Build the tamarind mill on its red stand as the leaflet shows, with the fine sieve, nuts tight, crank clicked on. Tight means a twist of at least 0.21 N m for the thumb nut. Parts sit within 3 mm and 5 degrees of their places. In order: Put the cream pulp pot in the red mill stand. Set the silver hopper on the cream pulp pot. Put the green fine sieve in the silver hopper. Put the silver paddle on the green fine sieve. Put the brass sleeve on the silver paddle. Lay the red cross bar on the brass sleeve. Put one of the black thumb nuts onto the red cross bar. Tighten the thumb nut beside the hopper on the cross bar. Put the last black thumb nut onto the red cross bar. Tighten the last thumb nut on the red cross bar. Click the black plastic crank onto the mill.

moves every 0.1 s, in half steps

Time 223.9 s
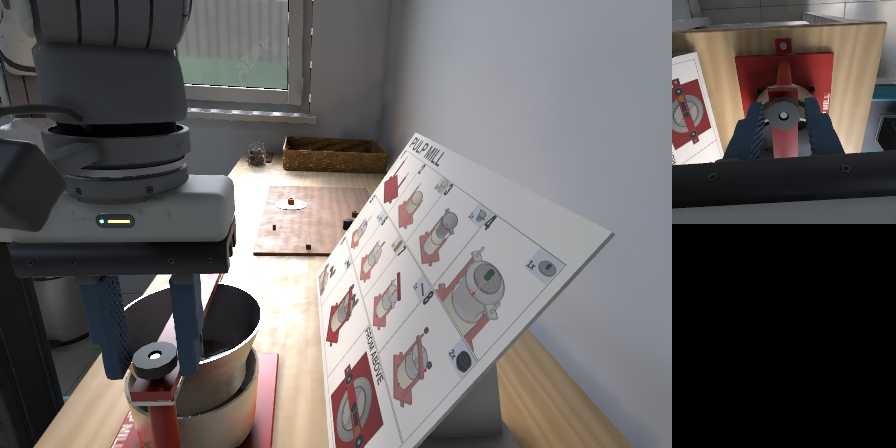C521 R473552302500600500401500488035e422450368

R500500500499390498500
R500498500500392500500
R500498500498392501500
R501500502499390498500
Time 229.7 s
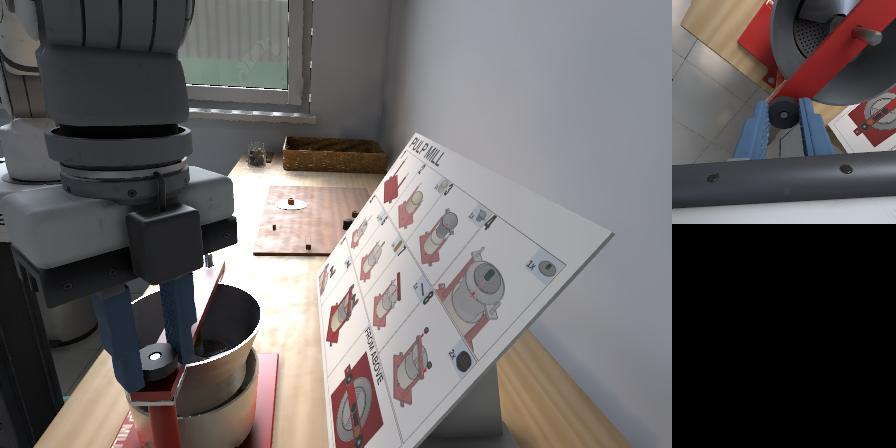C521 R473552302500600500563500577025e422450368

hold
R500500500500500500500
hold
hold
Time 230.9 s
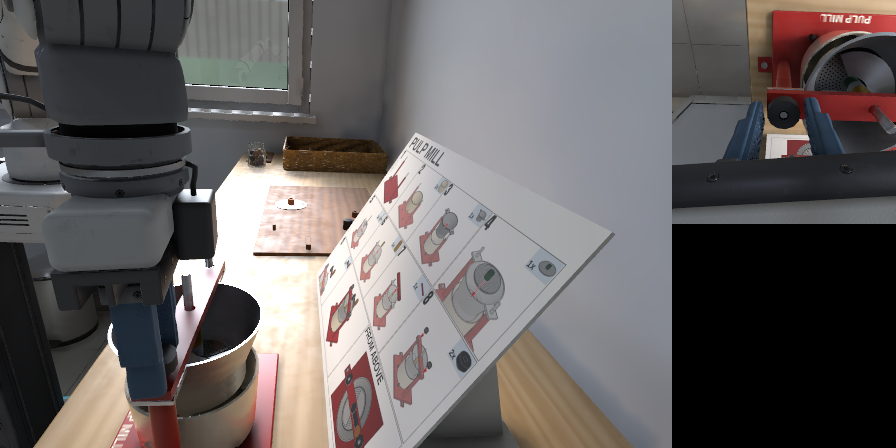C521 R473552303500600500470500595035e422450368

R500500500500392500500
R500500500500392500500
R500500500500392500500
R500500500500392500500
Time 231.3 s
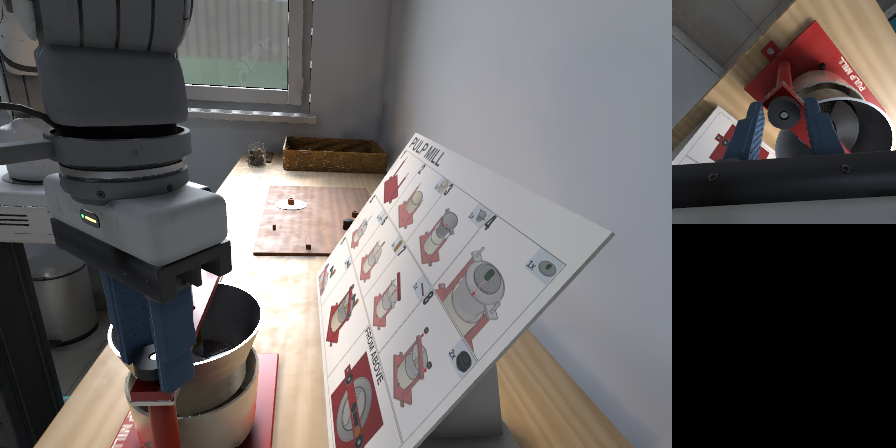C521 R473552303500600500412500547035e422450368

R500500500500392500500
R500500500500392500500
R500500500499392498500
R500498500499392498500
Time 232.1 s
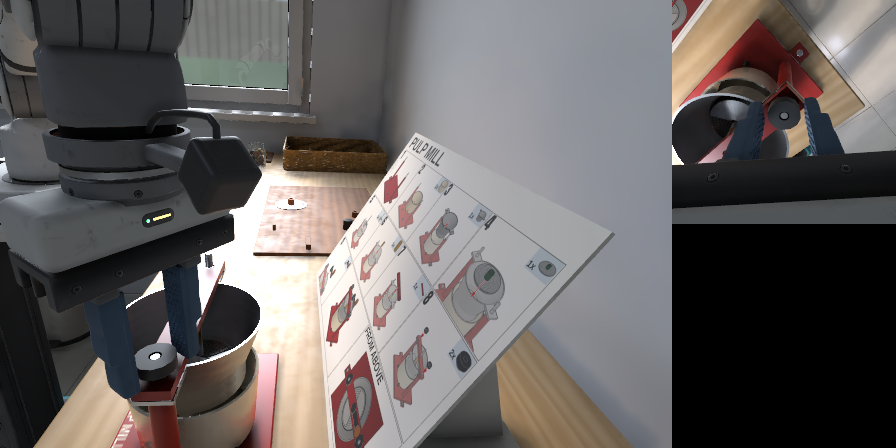C521 R473552303500600500453500412035e422450368

R500500500499392498500
R498500501498392501500
R500500500498392501500
R500498500500392500500
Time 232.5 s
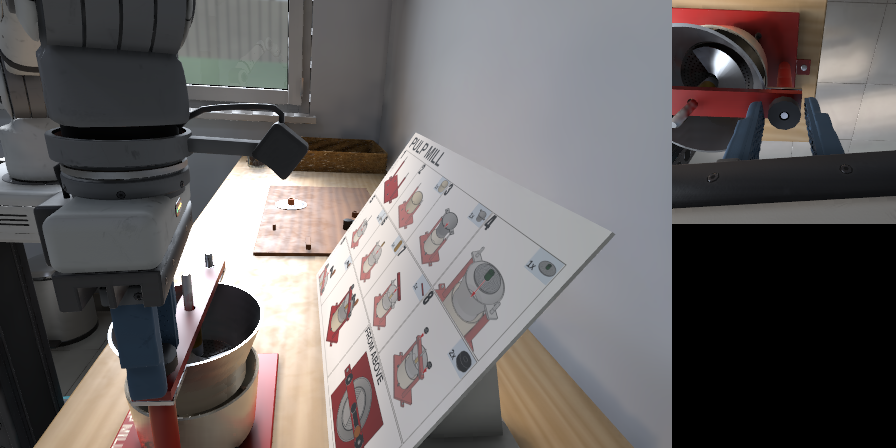C521 R473552303500600500530500404035e422450368

R500498500499392498500
R500500500499392498500
R500500500500392500500
R500500500500392500500
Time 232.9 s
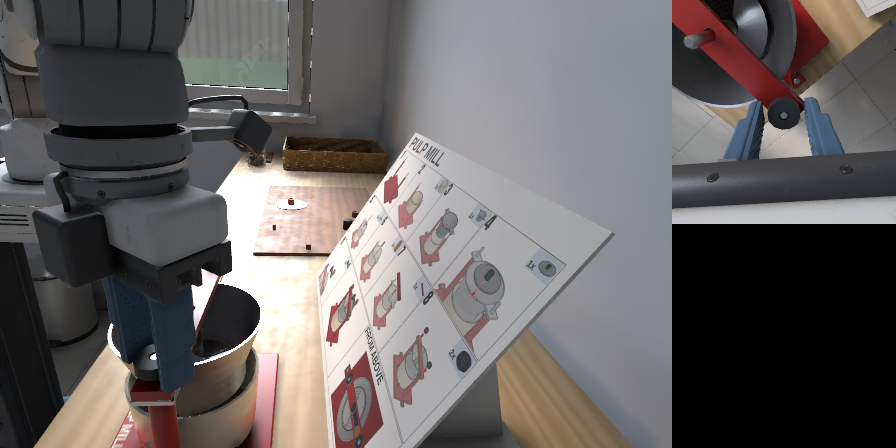C521 R473552303500600500588500453035e422450368

R500500500499392498500
R498500501499400498500
R498498501500436500500
R500500500
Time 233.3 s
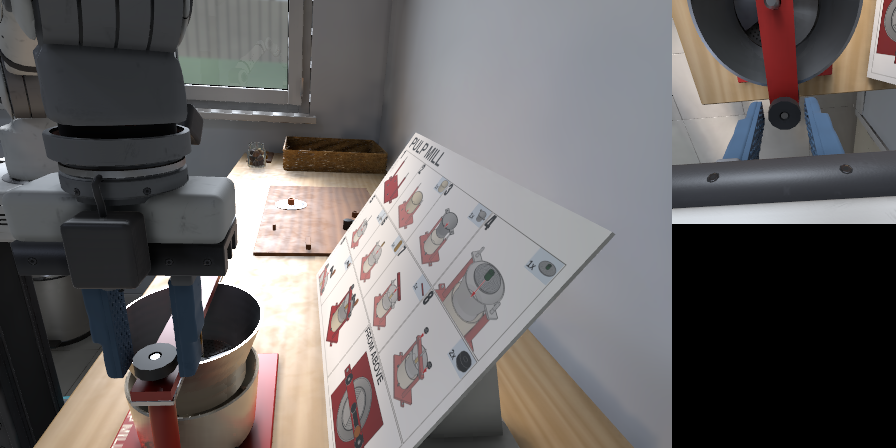C521 R473552303500600500600500508035e422450368

R502500499500496500500
R500500500
hold
R500500500500500500465
hold
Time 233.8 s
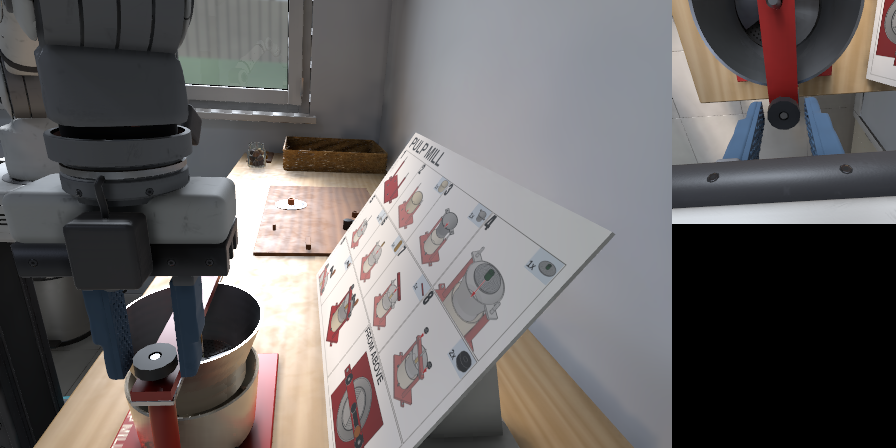C521 R473552303500600500600500510035e422450368

hold
hold
hold
hold
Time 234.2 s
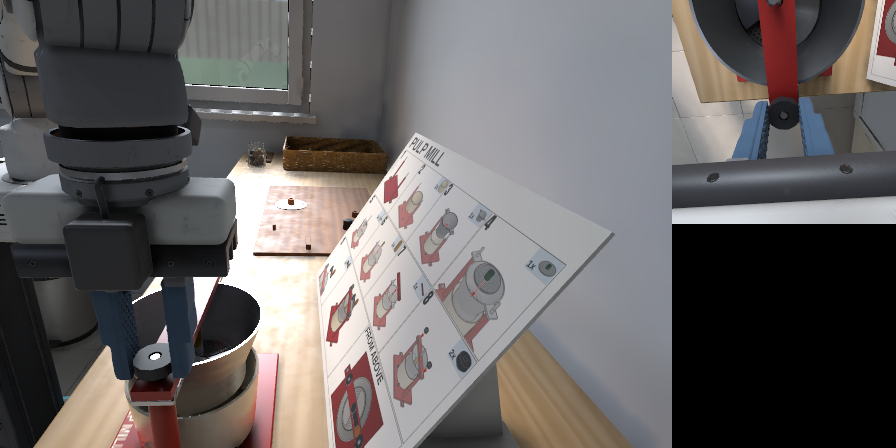C521 R473552303500600500600500510025e422450368

R500498500500508500500
R500498500500544500500
R500498500500584500500
R500498500500604500500
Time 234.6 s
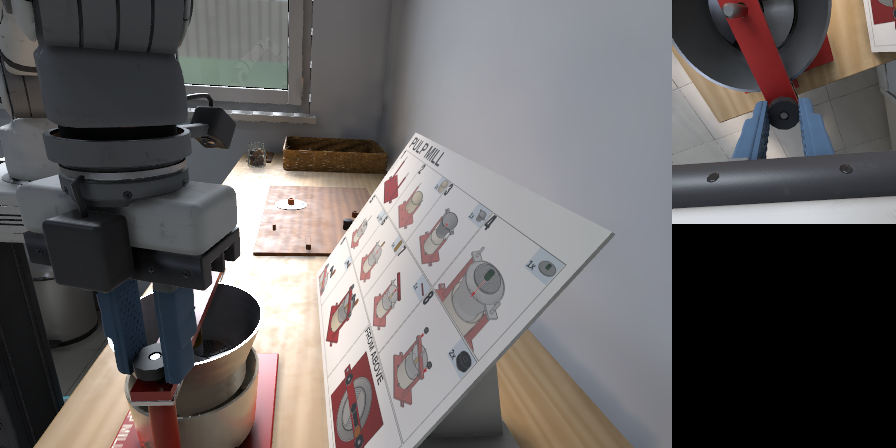C521 R473552303500600500595500470025e422450368

R500498500500608500500
R500498500501608502500
R500498500501608502500
R500498500501608502500
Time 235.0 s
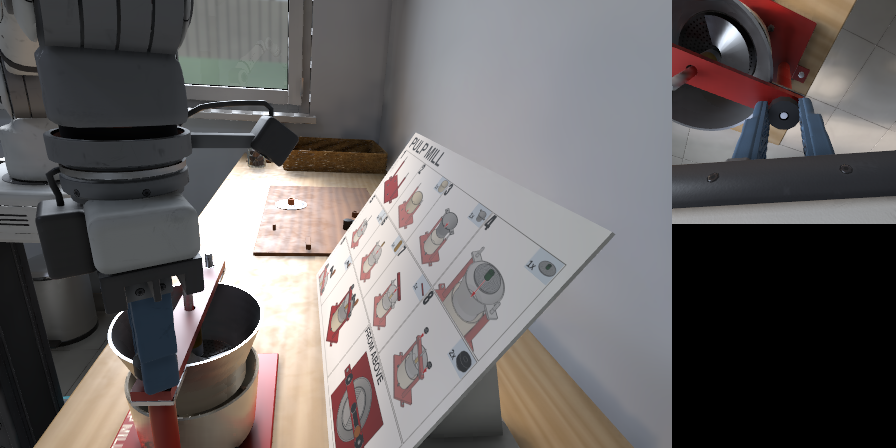C521 R473552303500600500546500411025e422450368

R500498500501608502500
R500498500503608501500
R500498500503608501500
R500498500503608501500
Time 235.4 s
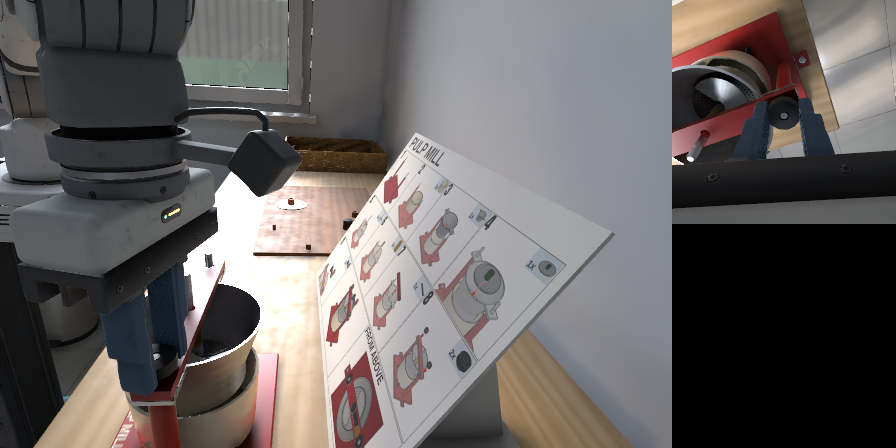C521 R473552303500600499470499405025e422450368

R500498500502608499500
R500498500502608499500
R500498500502608499500
R500498500502608499500
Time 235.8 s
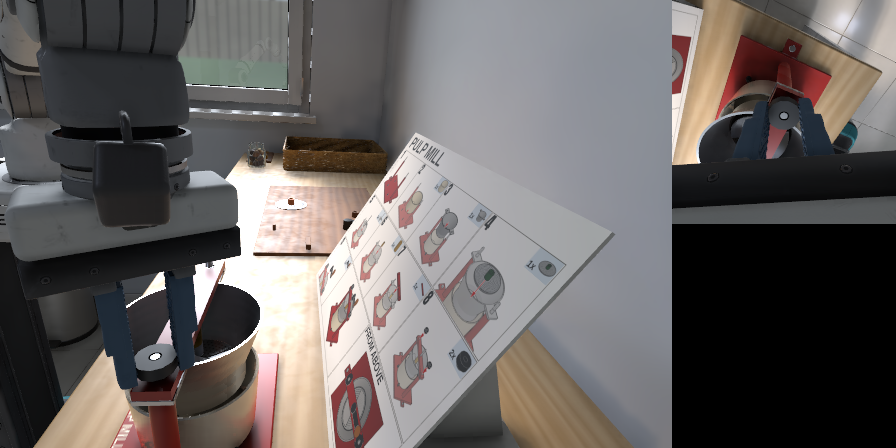C521 R473552302500600499412499453025e422450368

R500498500502608499500
R500498500502608499500
R500498500502608499500
R500498500502608499500
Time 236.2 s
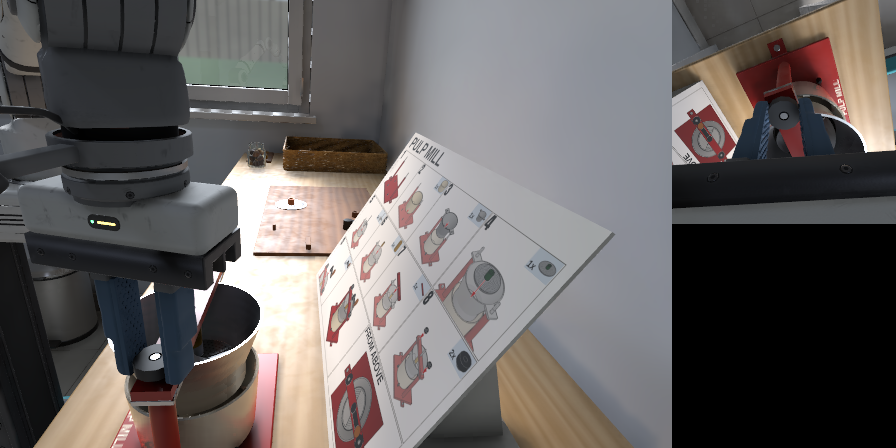C521 R473552302500600499404500529025e422450368

R500498500502608499500
R500498500502608499500
R500498500502608499500
R500498500502610499500
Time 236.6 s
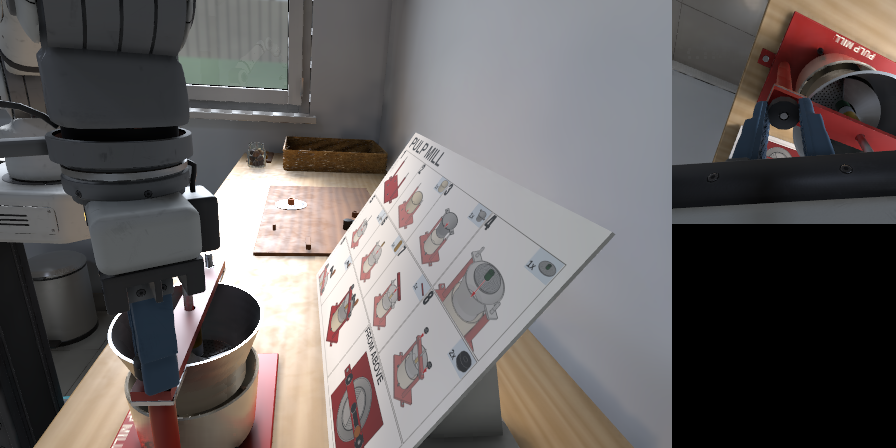C521 R473552303500600500453500588025e422450368

R500498500502610499500
R500498500502608499500
R500498500502608499500
R500498500502608499500
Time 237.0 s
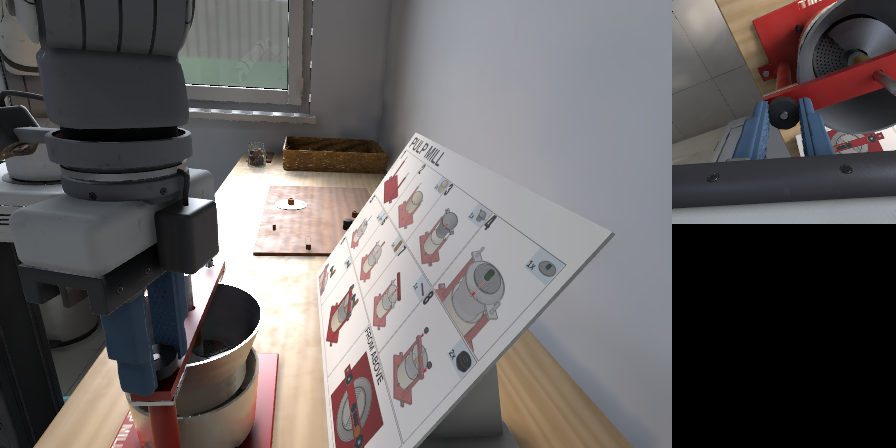C521 R473552303500600499530501595025e422450368

R500498500502600499500
R500498500502564499500
R500498500502526499500
hold
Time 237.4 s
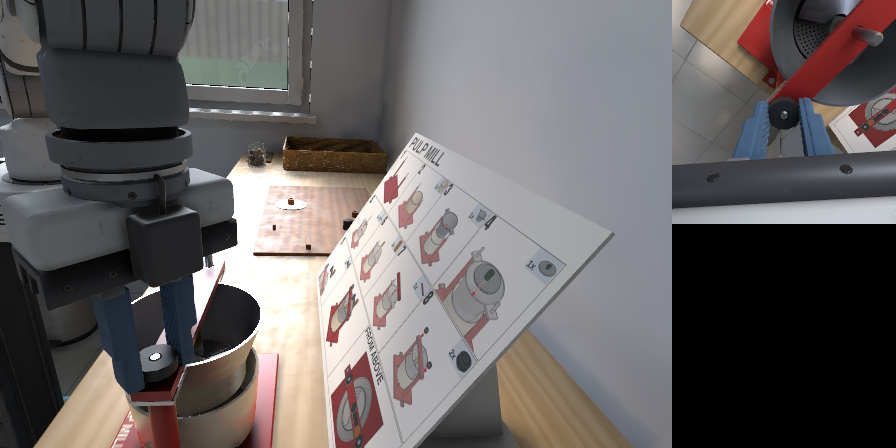C521 R473552303500600499563501577025e422450368

hold
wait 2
R500498500502498499510
hold
hold
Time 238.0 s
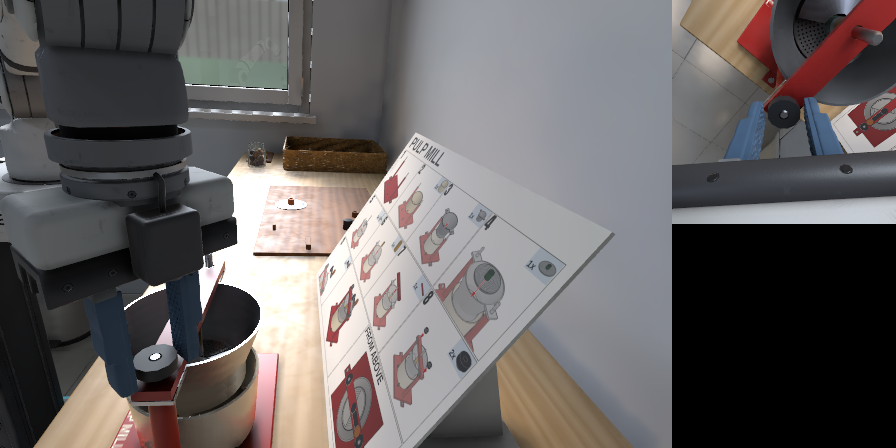C521 R473552302500600500563500578035e422450368

hold
R501502502500478500500
R500500500500436500500
R498500501500404500500
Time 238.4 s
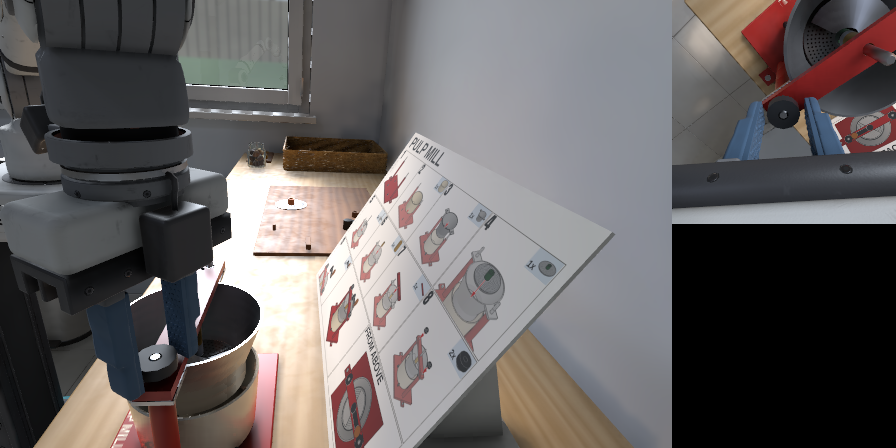C521 R473552303500600500546500589035e422450368

R498500501500394500500
R500500500499392498500
R500500500499392498500
R500500500500392500500
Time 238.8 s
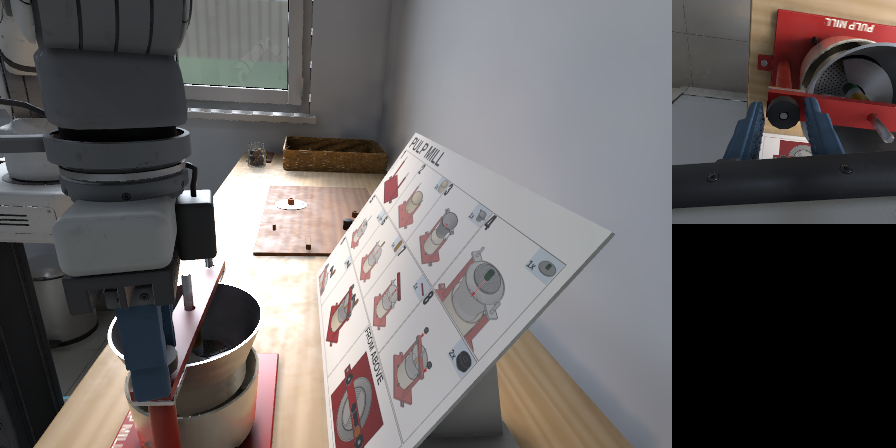C521 R473552303500600500461500592035e422450368

R500498500500392500500
R500500500500392500500
R500500500499392498500
R500500500499392498500
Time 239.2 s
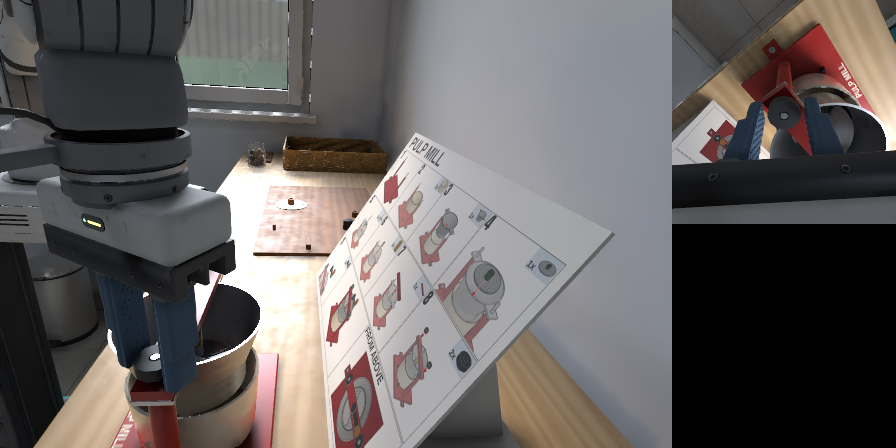C521 R473552303500600500407500538035e422450368

R500498500500392500500
R500498500500392500500
R500500500500392500500
R498500501499392498500
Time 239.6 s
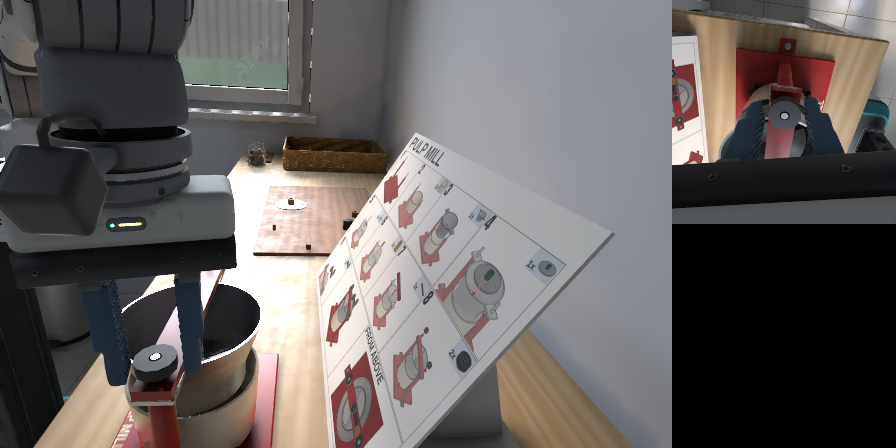C521 R473552303500600500408500461035e422450368

R498500501499392498500
R500498500499392498500
R500500500498392501500
R500500500498392501500
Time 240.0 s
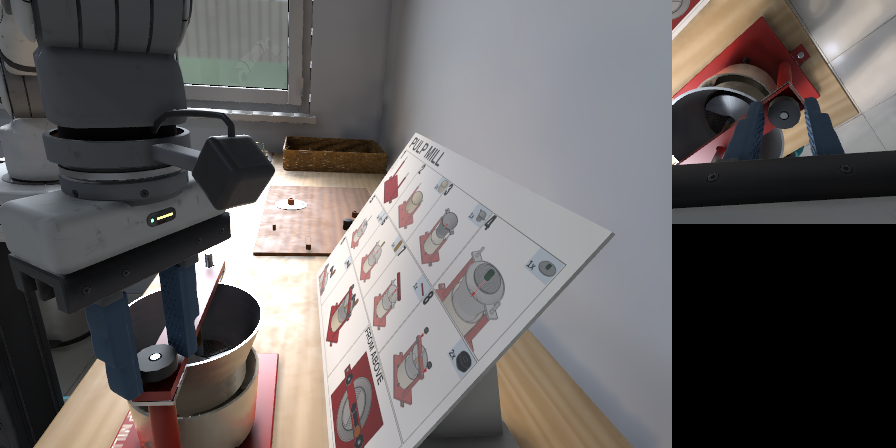C521 R473552303500600500453500412035e422450368

R500500500500392500500
R500500500500392500500
R500500500499392498500
R500500500499392498500
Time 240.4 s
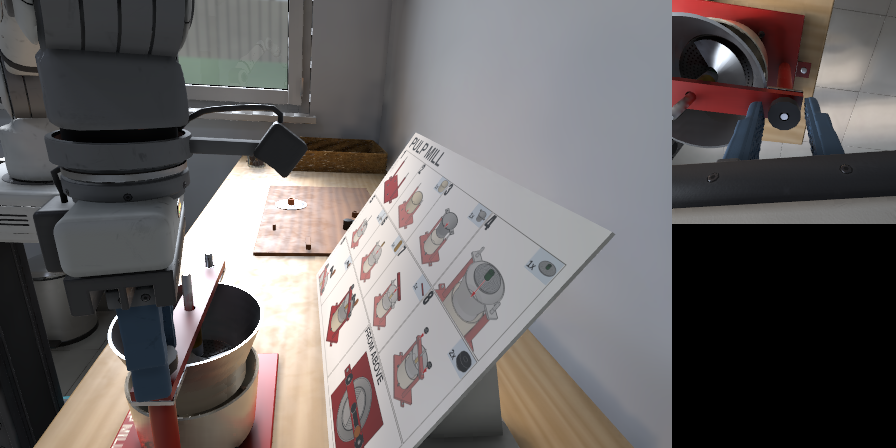C521 R473552303500600500529500404035e422450368

R500498500500392500500
R500500500500392500500
R500500500499392498500
R498500501499392498500
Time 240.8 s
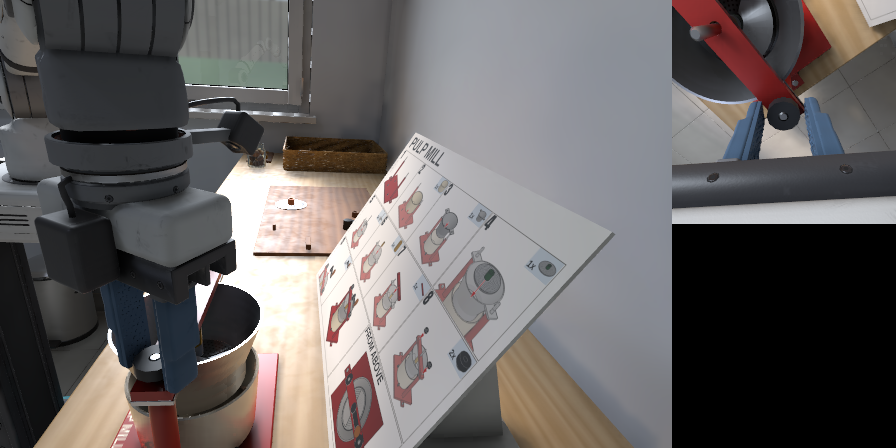C521 R473552303500600500593500462035e422450368

R498498501499392498500
R500500500500416500500
R500500500498458501500
R500500500
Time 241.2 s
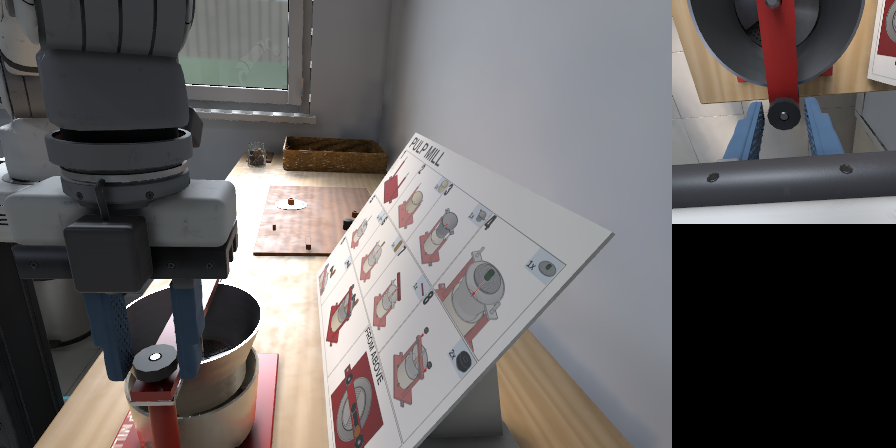C521 R473552303500600500600500509035e422450368

R500498500
hold
R500500500502500499465
hold
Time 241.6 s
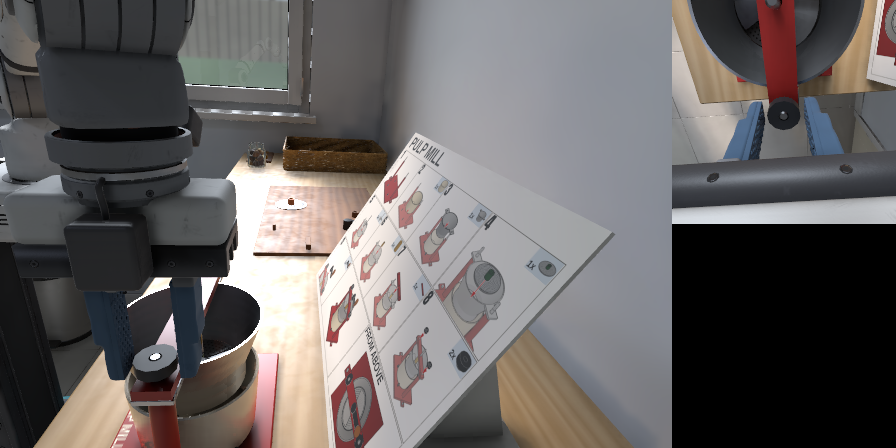C521 R473552303500600500600500509030e422450368

R500500500500500500500
hold
hold
hold
R500500500500524500500
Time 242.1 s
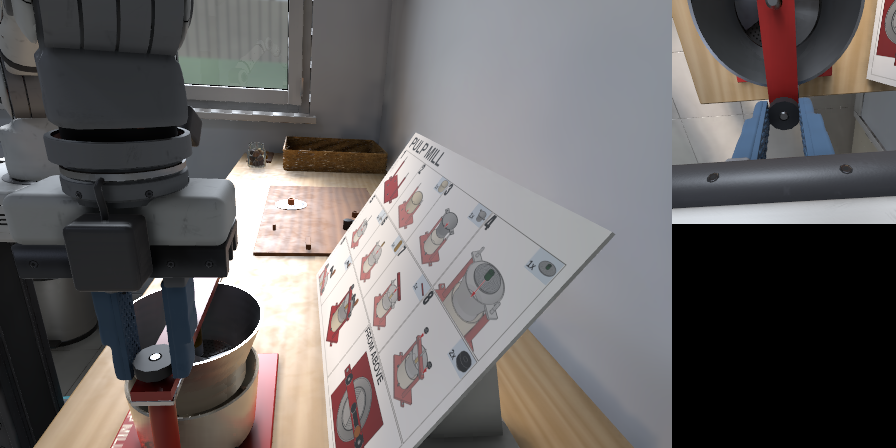C521 R473552303500600500600500508025e422450368

R500500500500566500500
R500500500500596500500
R500500500501606502500
R500500500501608502500
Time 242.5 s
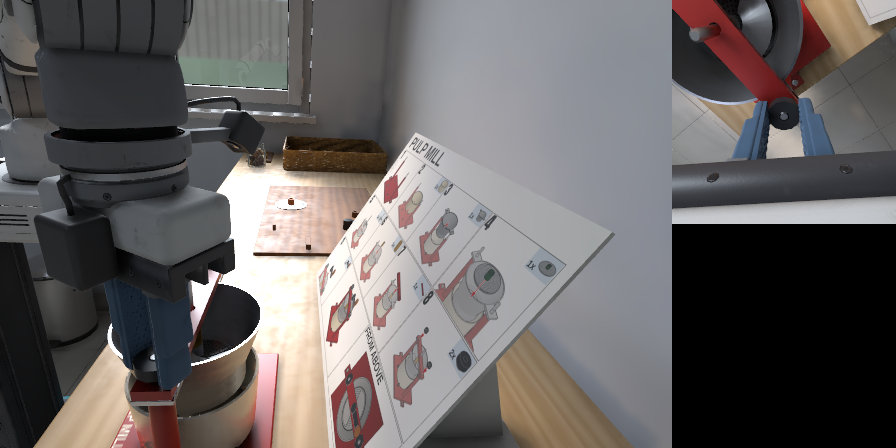C521 R473552303500600500583500443025e422450368

R500500500501608502500
R500500500501608502500
R500500500501608502500
R498500501503608501500
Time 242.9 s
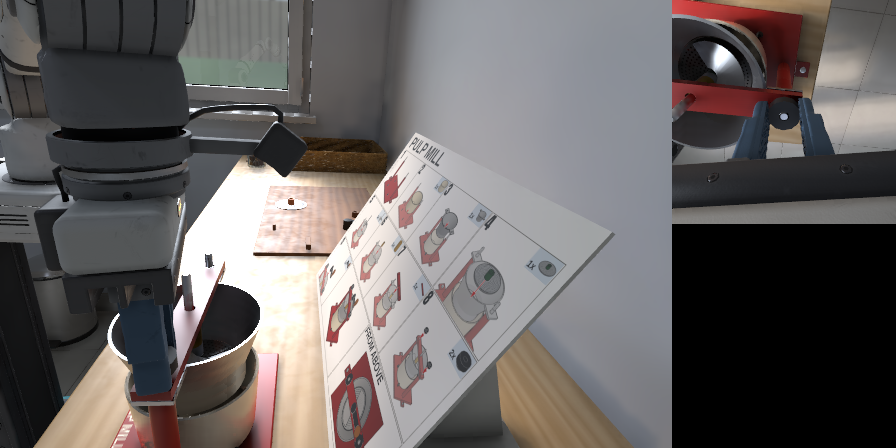C521 R473552303500600499519499402025e422450368

R498500501503608501500
R498500501503608501500
R498500501503608501500
R498500501503608501500
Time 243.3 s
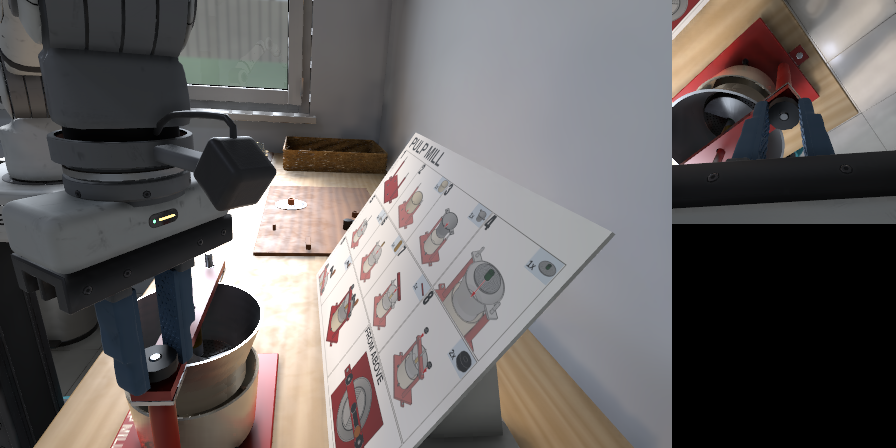C521 R473552302500600499444499417025e422450368

R498500501502608499500
R499500503502608499500
R499500503502608499500
R499500503503608498500
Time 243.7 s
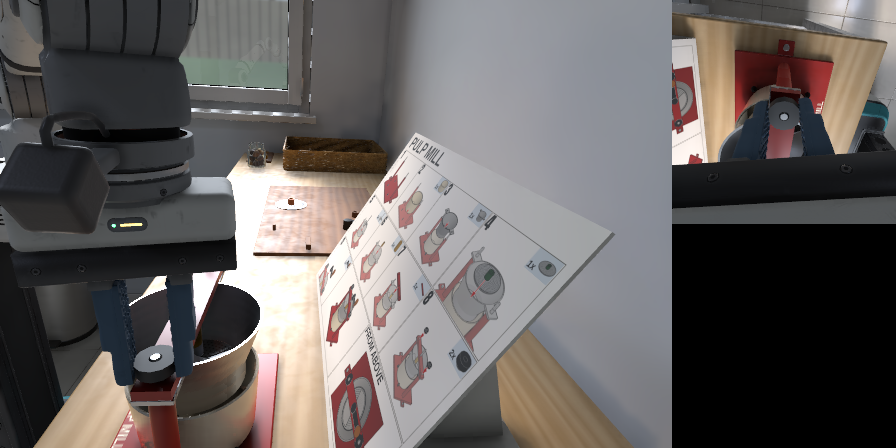C521 R473552302499600499402499481025e422450368

R499500503503608498500
R501500502502608499500
R501500502502608499500
R501500502502608499500
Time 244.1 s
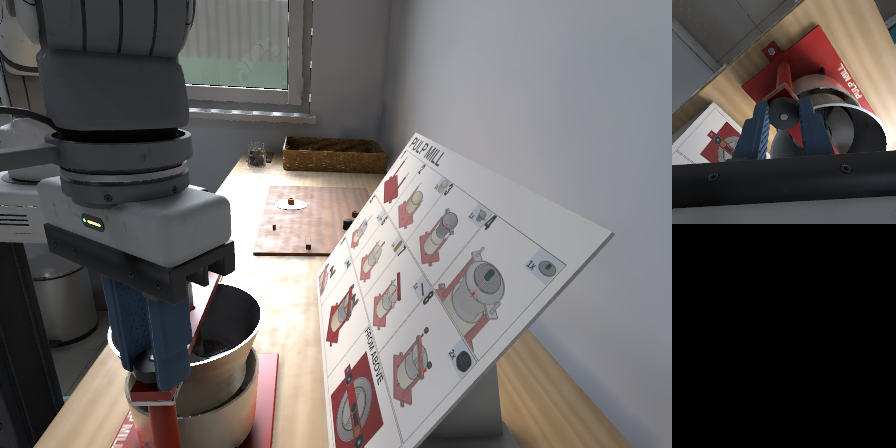C521 R473552302500600500417500556025e422450368

R501500502502608499500
R501500502502608499500
R501500502502608499500
R501500502502608499500
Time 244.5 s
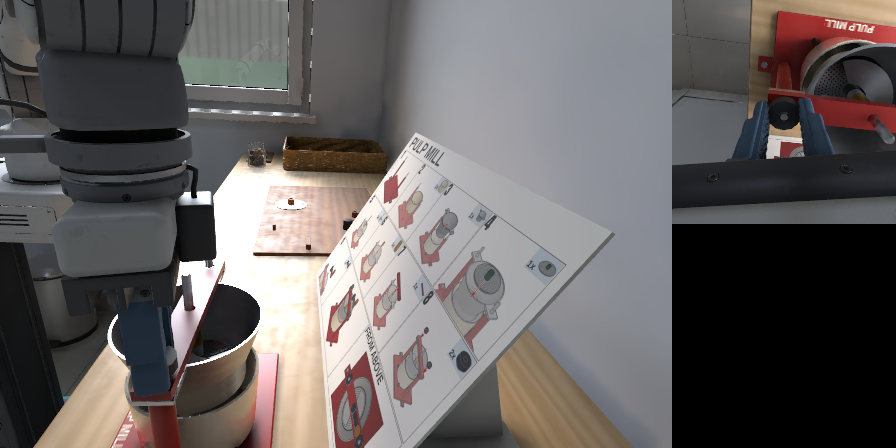C521 R473552302500600500481500598025e422450368

R501500502502608499500
R501500502502608499500
R501500502502608499500
R500500500502586499500
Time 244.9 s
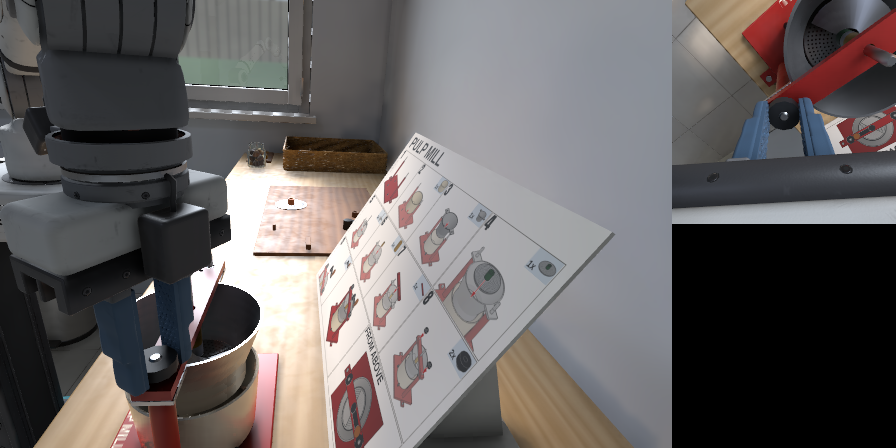C521 R473553303500600499554501584025e422450368

R500500500502544499500
hold
hold
R500500500502500499510
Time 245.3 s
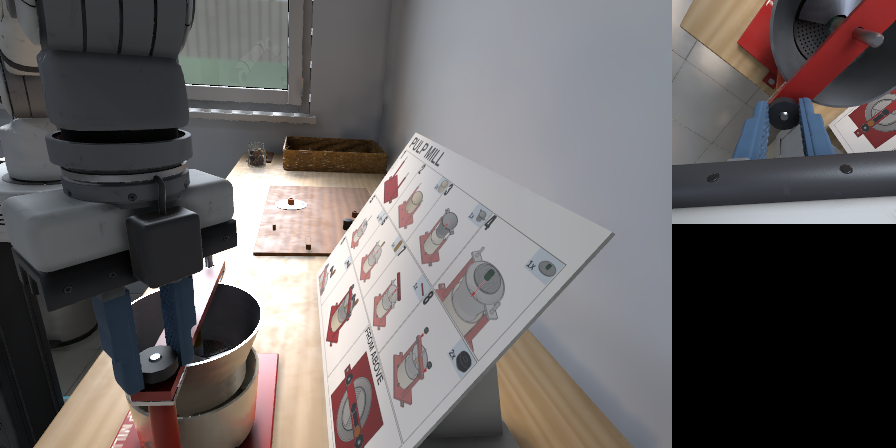C521 R473553303500600499563501577025e422450368

hold
hold
hold
R500498500500492500500
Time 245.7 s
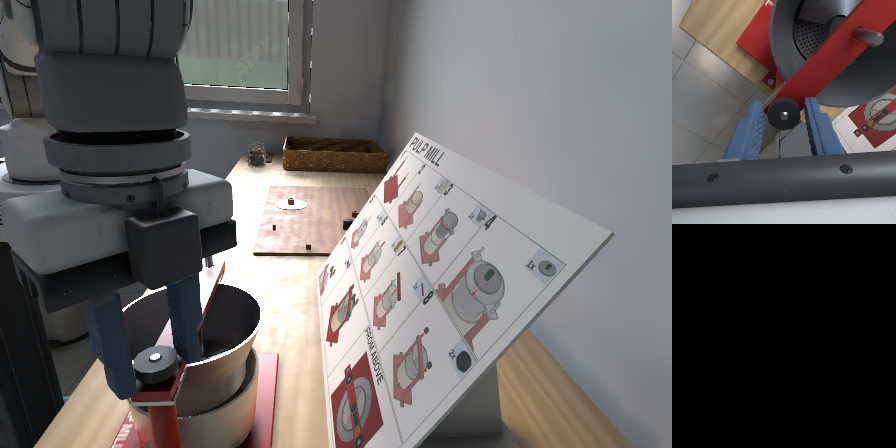C521 R473553303500600500563500578035e422450368

R500498500500456500500
R500500500500418500500
R500500500499396498500
R500500500499392498500
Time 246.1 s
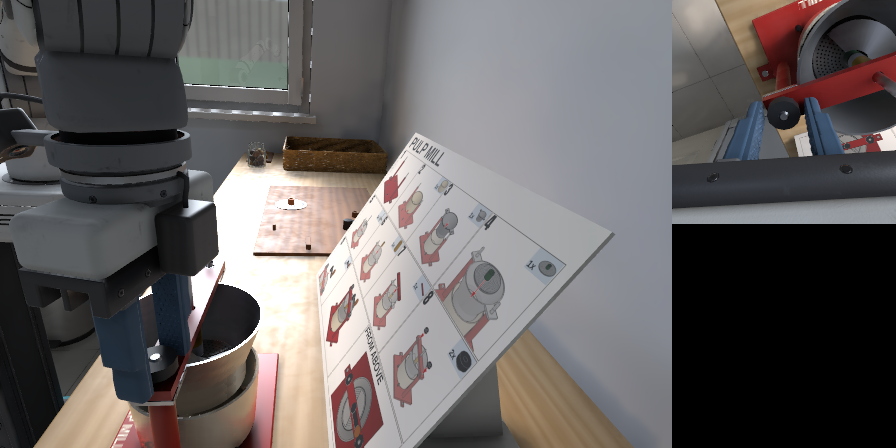C521 R473553303500600500509500600035e422450368

R500498500500392500500
R500500500500392500500
R500500500500392500500
R500500500499392498500
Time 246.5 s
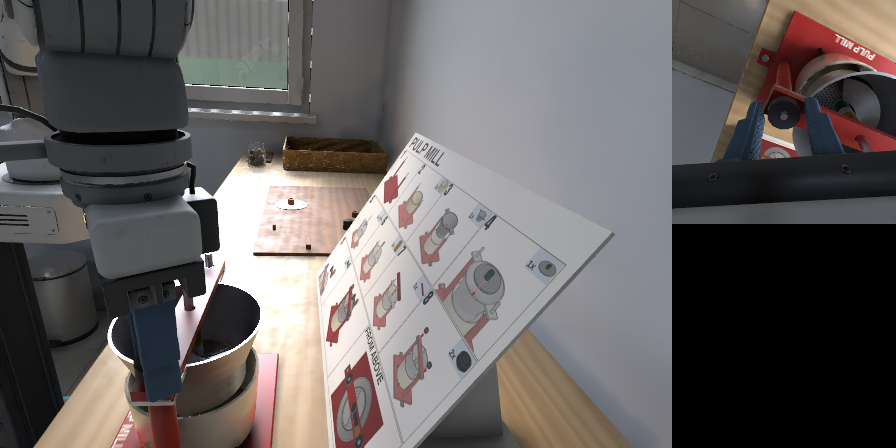C521 R473553303500600500436500577035e422450368

R500498500499392498500
R500500500500392500500
R500500500500392500500
R500500500500392500500
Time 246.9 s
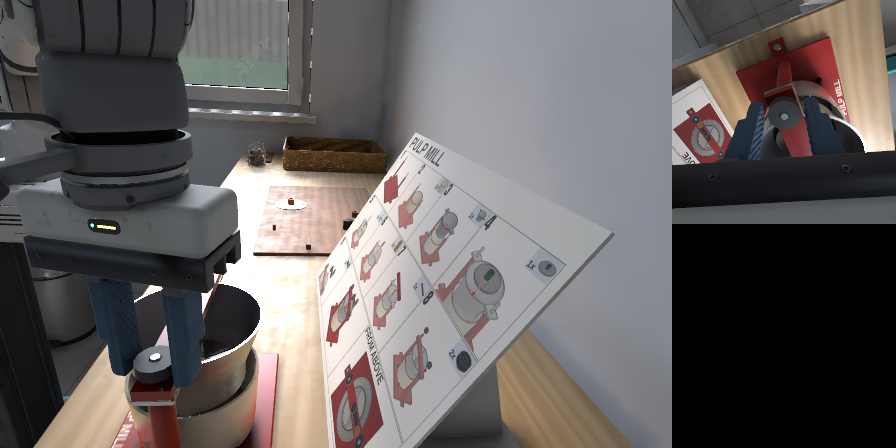C521 R473553303500600500400500509035e422450368

R500498500499392498500
R500500500499392498500
R498500501500392500500
R498500501498392501500
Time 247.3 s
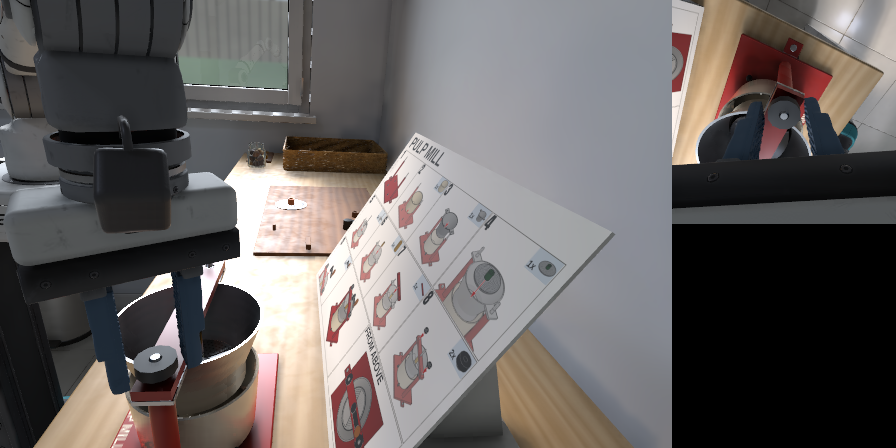C521 R473553303500600500423500436035e422450368

R500500500499392498500
R500500500499392498500
R500500500500392500500
R500498500498392501500
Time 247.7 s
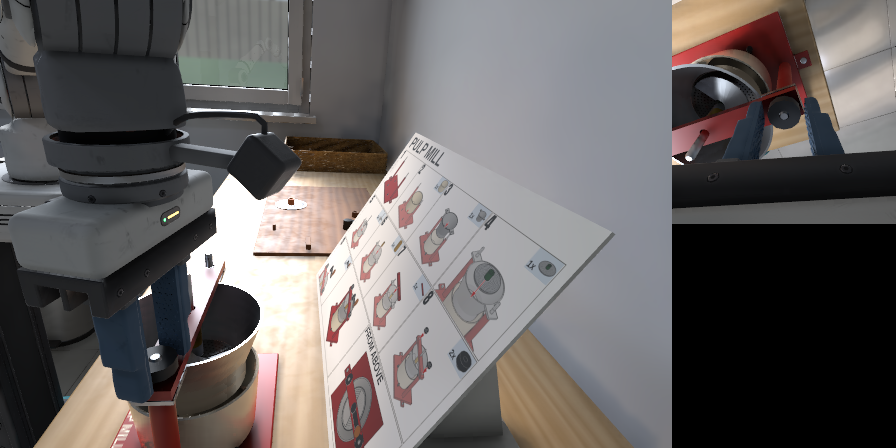C521 R473553303500600500491500400035e422450368

R500498500500392500500
R500500500500392500500
R500500500499392498500
R500500500499392498500
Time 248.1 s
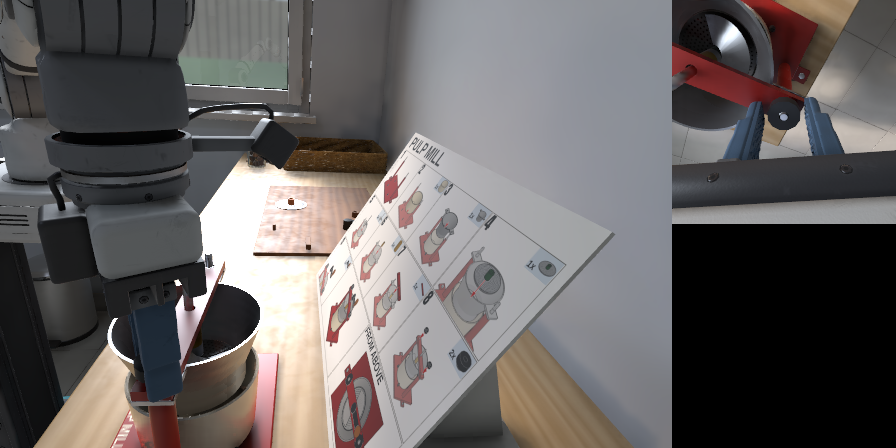C521 R473553303500600500556500417035e422450368

R500498500499392498500
R500500500500392500500
R500500500500392500500
R500500500499400498500
